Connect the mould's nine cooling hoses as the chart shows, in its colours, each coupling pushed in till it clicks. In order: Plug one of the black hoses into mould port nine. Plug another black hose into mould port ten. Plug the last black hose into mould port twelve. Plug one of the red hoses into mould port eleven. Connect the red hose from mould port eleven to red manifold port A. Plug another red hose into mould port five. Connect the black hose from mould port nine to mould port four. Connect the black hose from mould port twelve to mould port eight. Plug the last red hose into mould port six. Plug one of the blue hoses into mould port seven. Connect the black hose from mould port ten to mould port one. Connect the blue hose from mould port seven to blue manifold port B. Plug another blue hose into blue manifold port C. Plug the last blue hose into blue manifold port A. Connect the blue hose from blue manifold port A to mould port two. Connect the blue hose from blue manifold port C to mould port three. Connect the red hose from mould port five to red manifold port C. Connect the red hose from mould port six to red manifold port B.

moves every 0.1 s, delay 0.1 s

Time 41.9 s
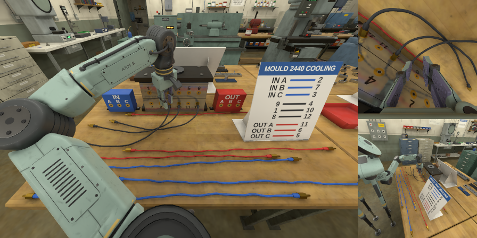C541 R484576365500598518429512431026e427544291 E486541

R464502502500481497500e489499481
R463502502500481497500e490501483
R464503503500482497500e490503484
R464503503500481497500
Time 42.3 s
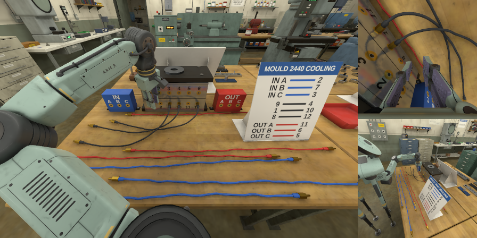C541 R468577365500598518451516414026e422545284 E486541

R464502502501481497500
R463502502501481497500
R463502503500481496500
R464504503500481496500e495501489
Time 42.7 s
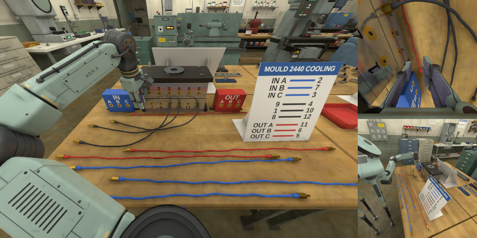C541 R453578367499598519478518404026e418547278 E486541

R465507503501482497500e496500490
R472513504501485498500
R485520505500492499500
R494520504500497500500
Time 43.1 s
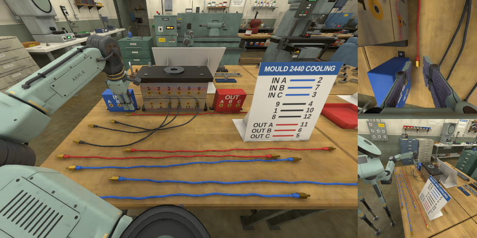C541 R440582368500598519502519402026e416548274 E486541

hold
R500502500
hold
hold
R499508501
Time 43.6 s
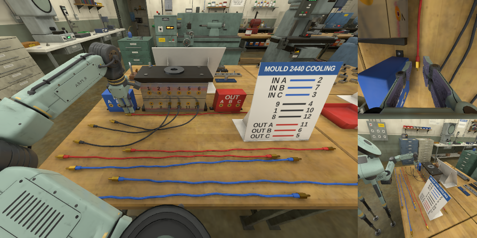C541 R439586369499598519503519402026e415551274 E486541

R499517502
R499522503
R500520503500501500500
R500516503e498506499
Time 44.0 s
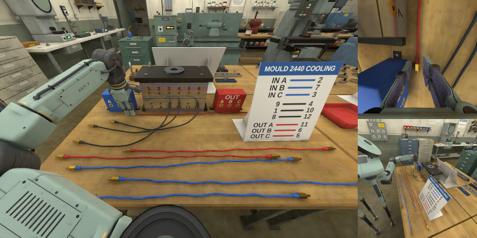C541 R439592370499598519503519402026e414554274 E486541

R500512502e499503500
R500507501e500500500
Re500501500
R500504501500500500474
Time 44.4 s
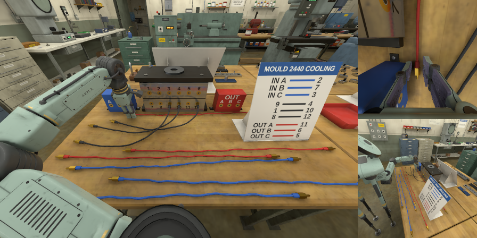C541 R438597371499598519502519402026e414556274 E486541

hold
hold
hold
hold
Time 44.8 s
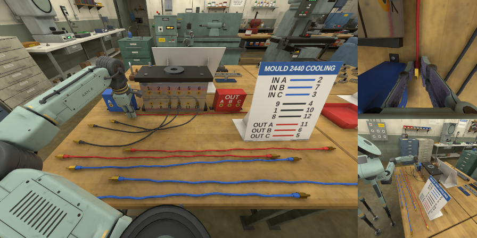C541 R439597371500598519502519402015e414556274 E486541

hold
hold
hold
R498491498
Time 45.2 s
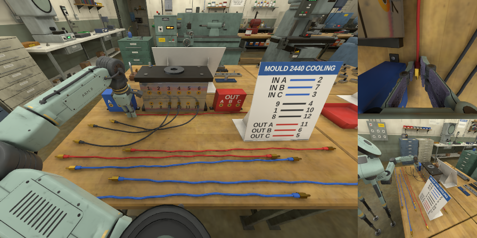C541 R439597371499598519502519402014e414556274 E486541

R493480494
R480476490499499500500
R466480487497499500500
R457485485496500500500e498494488
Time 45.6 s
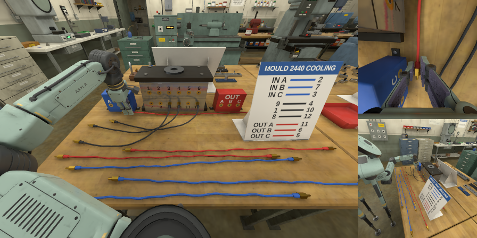C541 R435590368499598519503519402014e414553272 E486541

R453486484496500500500e498494487
R452486483496500500500e499494490
R452487484497500500500e500495493
R452488485497500501500e501494496
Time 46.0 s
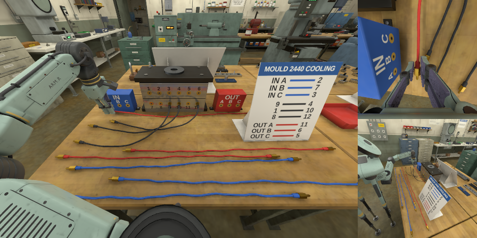C541 R415584361500599513503513401014e413552267 E486541

R453487484496499501500e502494500
R452487484496499501500e503494504
R451487484496500501500e505493507
R453488485497500501500e505493512
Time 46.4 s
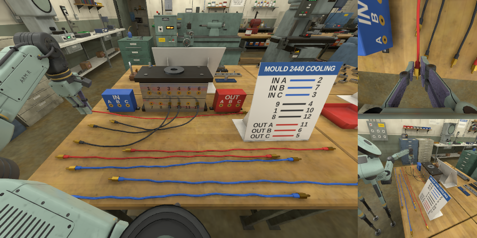C541 R394579354500600508504508400014e414549267 E486541

R454487485497500501500e508492516
R453487485496499501500e512492524
R455488487497499501500e516492533
R466491490497500501500
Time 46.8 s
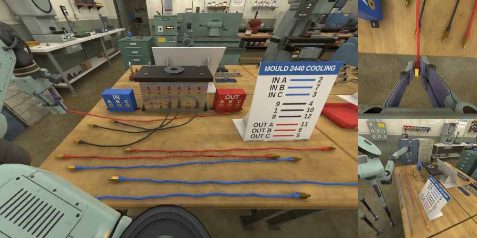C541 R374573347501600503504503400014e417546274 E486541

R475493493
R483495496
R491497497499500502500e519498528
R497499499e509499513
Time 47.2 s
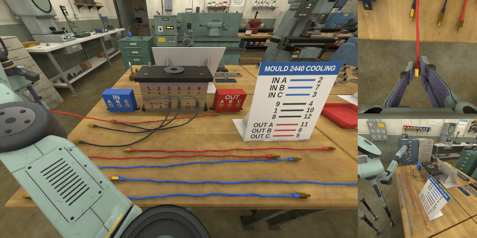C541 R363570344501600501504501400014e426545291 E486541

hold
hold
hold
hold
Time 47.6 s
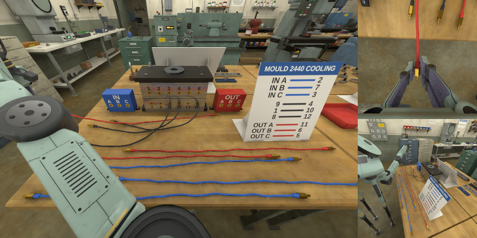C541 R362570343500600500504500400014e429544294 E486541

R502506502500501500500e482504477
R507512502500502500500
R511514500500503500500
R523508502501507500500
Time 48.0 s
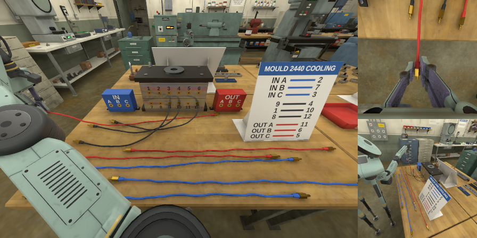C541 R363572344499600499503499400014e422546285 E486541

R536504504502511500500
R546501503502514500500e486502465
R553501504501516500500e491501472
R556502505501517500500e494501479
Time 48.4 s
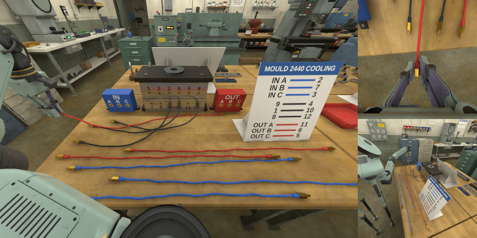C541 R376575345497600502488501401014e415548269 E486541

R555502506501517500500
R556502505501517500500
R556501506501517500500e498503496
R556501506501517500500
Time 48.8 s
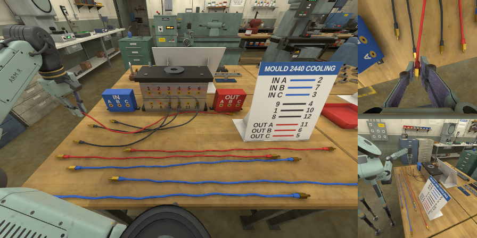C541 R400576347496600504464502407014e412549262 E486541

R555501506501517500500e501500504
R555502506501517500500e502500507
R555501506501517500500e503499510
R555501506501517501500e504498514
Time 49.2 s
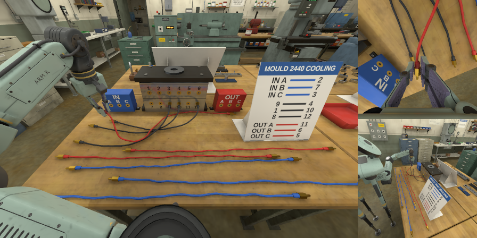C541 R423576350495600507442503419014e413549263 E486541

R554501506501517501500e504499516
R556502506501517500500e505500518
R556502506502517500500e507499521
R555502506502517501500e509498523
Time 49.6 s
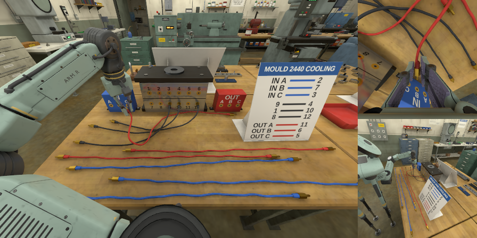C541 R447577352496599510423503436014e415549270 E486541

R555501506501517501500e512497527
R554501505501516501500e514496527
R554502505502516501500e515497528
R555502506502517501500e518496530
